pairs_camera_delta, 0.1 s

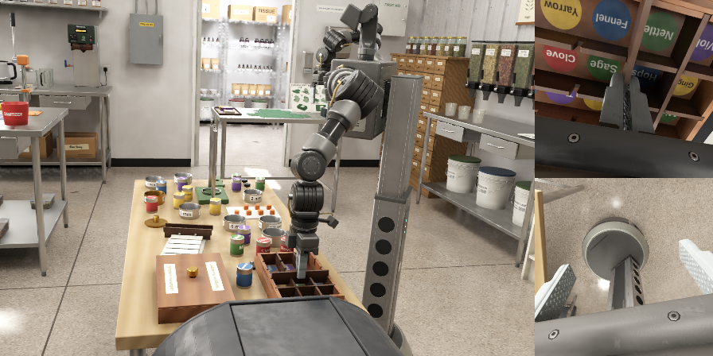R 260 -371 2328, -6 96 26, 79 -12 61, 110. L 87 248 1278, -6 96 27, 22 27 -94, 4. Base. Camera 625, 6 -96 -26

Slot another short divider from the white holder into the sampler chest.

R: position x=+0 y=+0 z=+0 | L: position x=+0 y=+5 z=+0 rotation rx=+0.1 ry=+0.0 rz=+0.0 grip=-4 | base forward=+0 left=+0 turn_left=+0.0
